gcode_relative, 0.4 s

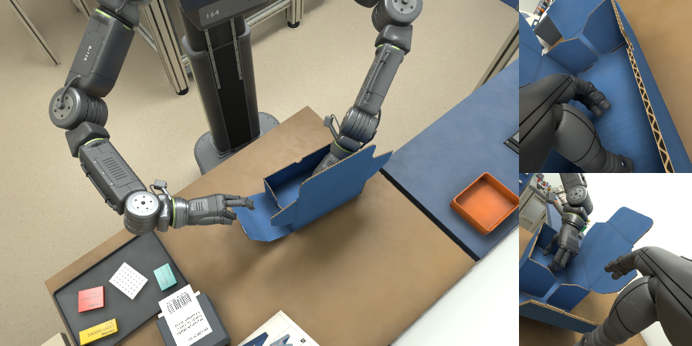R 545 -229 137, 15 48 -86, 26 83 50, 81, tips 13 -10 103, 20 90 104, 5 89 105, -8 33 55, -18 33 50. L 530 23 14, 0 0 -100, -34 94 -1, 57, tips 12 -1 104, 19 -72 105, 5 -70 104, -8 -34 54, -18 -33 49. Base. Camera 893 -281 938, -45 17 -88, 45 89 -6

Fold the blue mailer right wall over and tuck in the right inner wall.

T1 G91 G1 X-6.2 Y-18.7 Z-12.0 A-1.1 B0.5 C0.0 S68.1
T1 M100 (thumb) 0.2 14.2 0.5
T1 M100 (index) 0.3 -9.3 1.1
T1 M100 (middle) 0.2 -10.3 0.2
T2 G91 G1 X0.0 Y0.0 Z0.0 A0.0 B0.0 C0.0 S53.1
